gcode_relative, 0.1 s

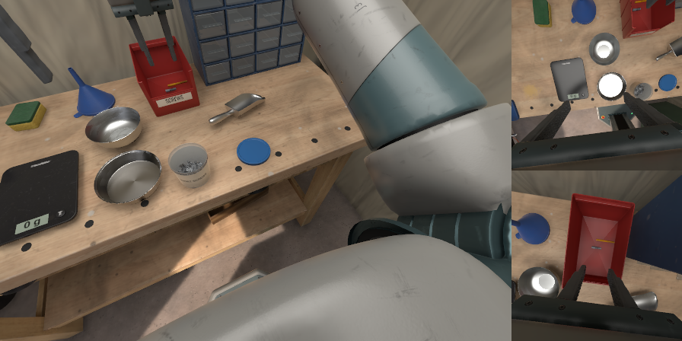R 773 -38 1027, 10 0 -99, 0 -100 0, 52. L 517 203 1162, 0 0 -100, 0 -100 0, 128. Camera 121 -29 1333, 51 -24 -83, -42 -91 0

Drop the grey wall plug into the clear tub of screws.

T1 G91 G1 X11.0 Y1.0 Z-13.6 A0.0 B-0.3 C0.0 S52.2
